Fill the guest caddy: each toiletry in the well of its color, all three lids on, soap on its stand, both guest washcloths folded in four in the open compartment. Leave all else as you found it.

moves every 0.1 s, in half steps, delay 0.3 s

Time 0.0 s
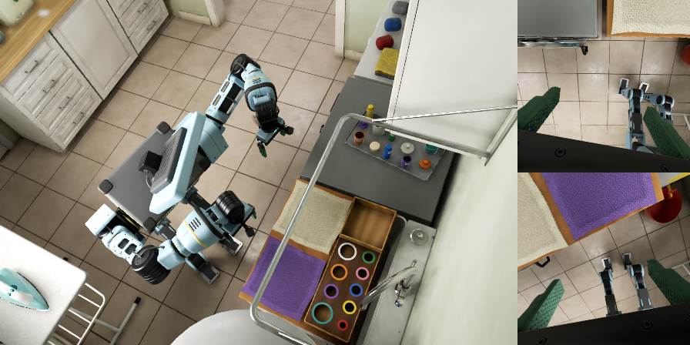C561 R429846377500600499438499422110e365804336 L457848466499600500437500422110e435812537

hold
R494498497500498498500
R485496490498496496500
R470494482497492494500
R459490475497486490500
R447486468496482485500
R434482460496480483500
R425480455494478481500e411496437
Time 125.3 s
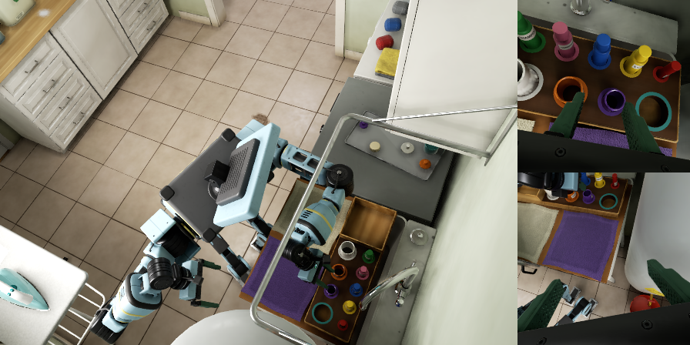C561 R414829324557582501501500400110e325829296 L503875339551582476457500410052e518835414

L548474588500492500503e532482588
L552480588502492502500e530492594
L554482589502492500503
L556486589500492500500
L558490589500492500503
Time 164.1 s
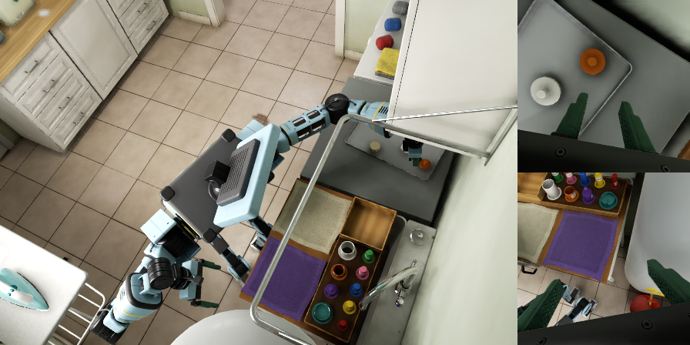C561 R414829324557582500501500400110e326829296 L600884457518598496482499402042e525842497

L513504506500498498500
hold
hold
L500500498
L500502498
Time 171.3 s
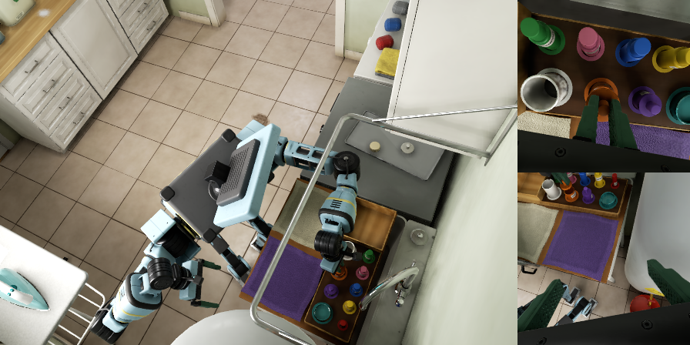C561 R414829324557582500501500400110e325829296 L512877347517598489449500414015e525835426

L500502500
L502504500
L502506500
L500506500
L500506500
L500508500
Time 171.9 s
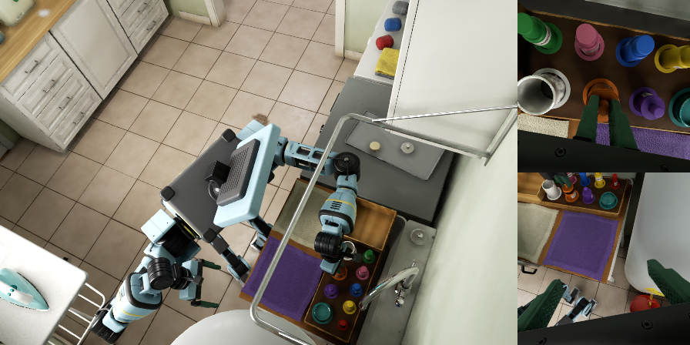C561 R414829324557582500501500400110e325829296 L512880347517598489449500414015e526836426

L500508502
L500508502
L500508500
L500508500
L500508500
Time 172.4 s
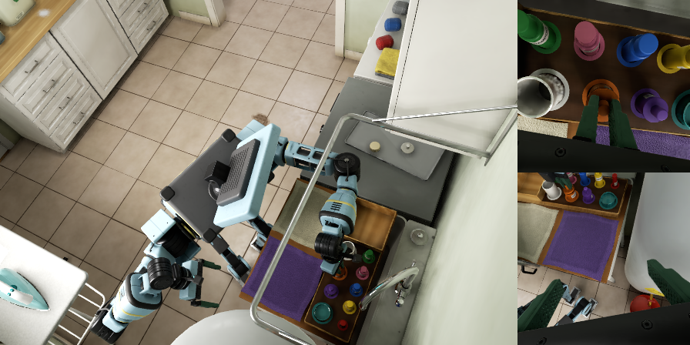C561 R414829324557582500501500400110e325829296 L513881347517598489449500414015e526837426

L500510500
L500512500
L500518500
L500522500
L500524500
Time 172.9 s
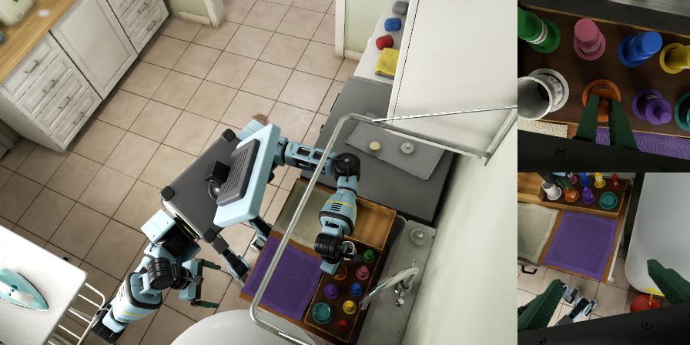C561 R414829324557582500501500400110e325829296 L513883347518598489449500414015e526838426

L500526500
L500524500
L500518500
L500512500
L500506500
L500502500e498490498
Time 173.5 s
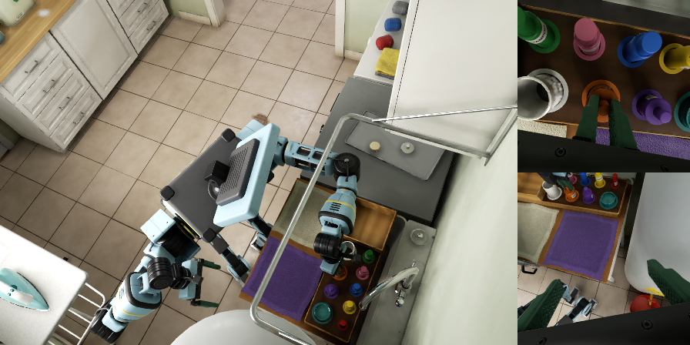C561 R413829324557582500501500400110e325829296 L513883347518598488449499414015e526838426

L500500500e498490498
Le500498500
hold
hold
L500502500502500500514
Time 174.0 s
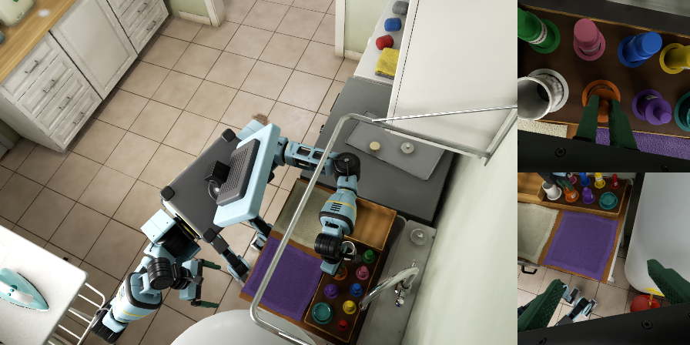C561 R414829324557582500501500400110e325829296 L513883347518598489449500414015e526837426

hold
hold
hold
L500498500
L498488500
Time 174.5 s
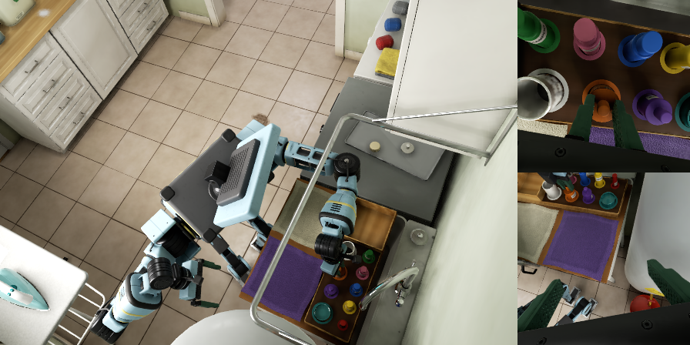C561 R414829324557582500501500400110e325829296 L513883347518598490449500414029e526837426

L496478502
L496468504
L496460504
L496466502
L496476502
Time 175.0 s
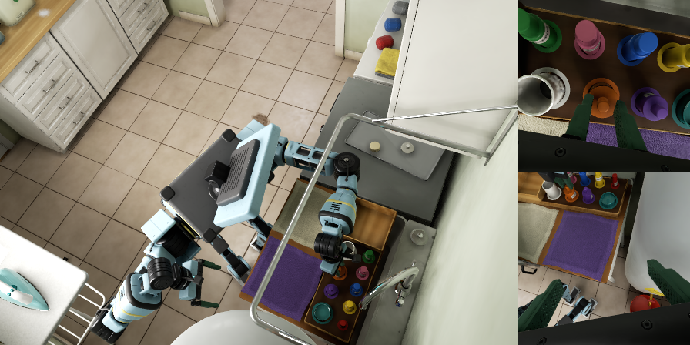C561 R414829324557582500501500400110e325829296 L512880348517598490449500414029e526836426

L498486500
L500496500
hold
hold
L500500500
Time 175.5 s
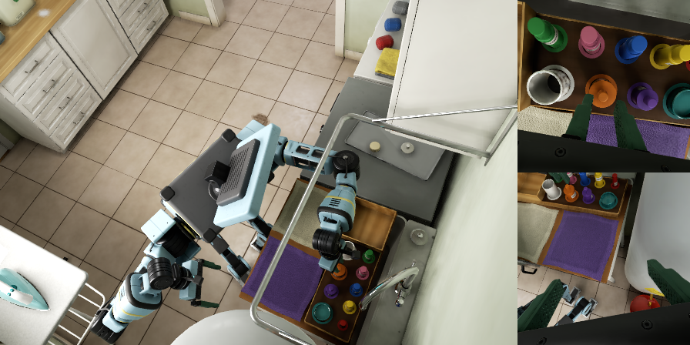C561 R414829324557582500501500400110e325829296 L511873348518598490449500414029e525833426

L500500502
L505498511
L512494521500498500500
L518490538
L524488551500498502503
L531486566500496502500e521496563
Re506504497 L538484577502494502500e522492575
L543482585502494502500e518494587
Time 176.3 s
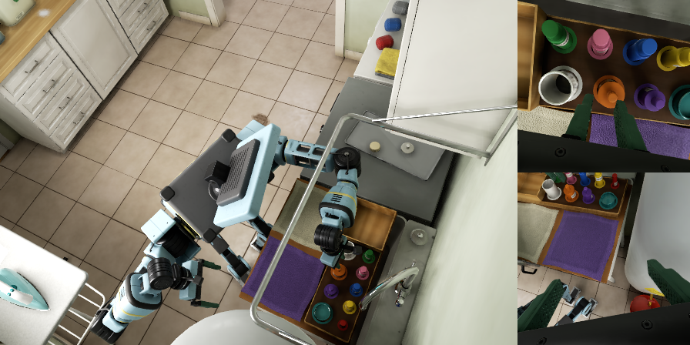C561 R414829324557582501501500400110e325829296 L513872353518598490450500414029e527833430

L544484590502496502500
L546488590500496502500
L548494590502496502503
L550500590502494502500
L550502588502494502500
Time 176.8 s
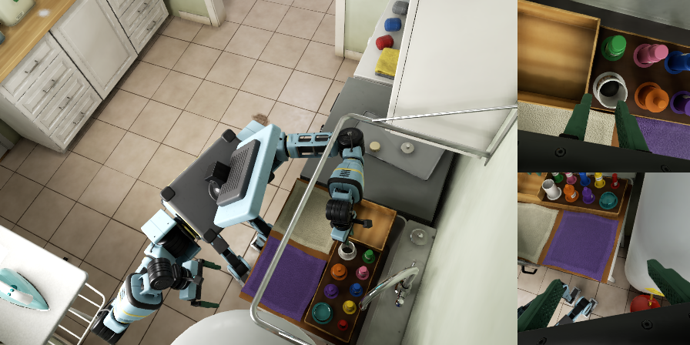C561 R414829324557582501501500400110e326829295 L524868374516598491453500412032e532832452

L552506588502494502500e488508585
L555508587502494502500e485508583
L555510587502494502500e481514580
L555512587502494502504e477514574
L553510587502494502500
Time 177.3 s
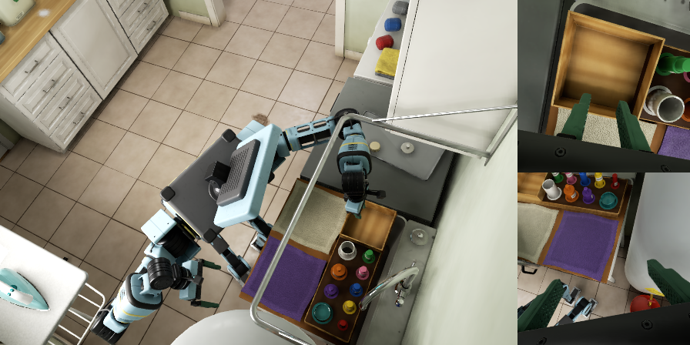C561 R414829324557582501501500400110e326829295 L537868399515599492458499409035e531836477

L553510587502494502500
L553512587502496502500
L555512585502494502500
L555512585
L555512585502494500503
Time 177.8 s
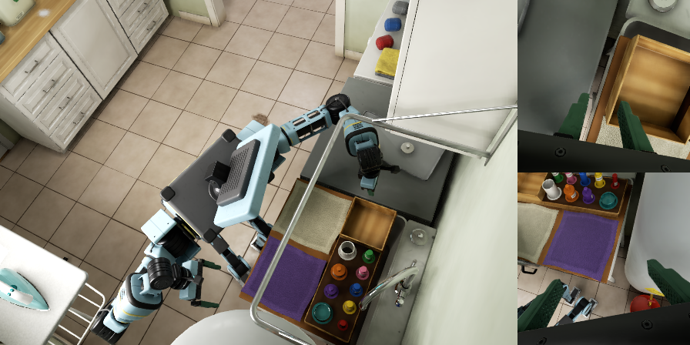C561 R414829324557582501501500400110e326829295 L552870423513599494463499407039e525839497

L555514585502494502500
L557516585502494502500
L559518581502494500500
L559522579502494500500
L560526577500494502500
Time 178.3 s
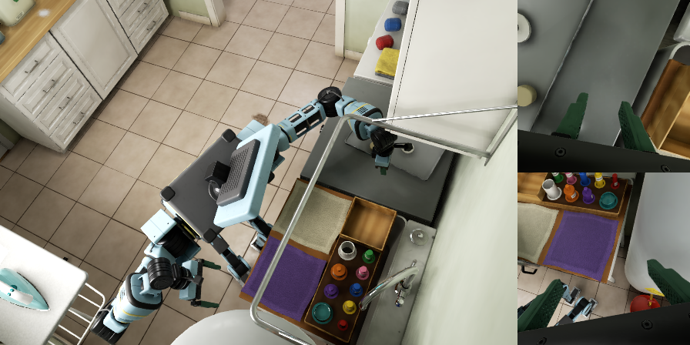C561 R414829324557582500501500400110e326829295 L565873444511599495467499406042e518842508

L562530574500496502500
L563532568502496500500
L560532559502496500500
L551526548502496500500
L540522539502496500500e514496483
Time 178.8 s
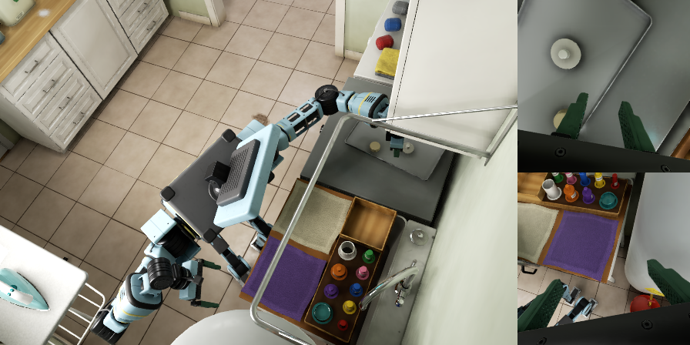C561 R414829324557582500501500400110e326829295 L583880468509600496472498404042e516843512

L529516527
L520510518
L511508509
L504502502
hold
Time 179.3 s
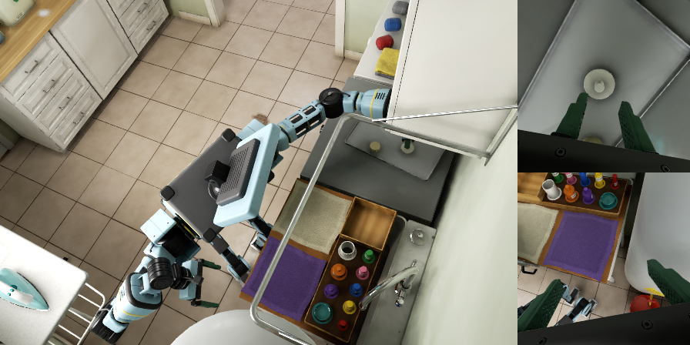C561 R414829324557582500501500400110e325829296 L596887481508600497476499403042e519843507

L498500500500498500500
hold
L500500500
L500502500
L502512498
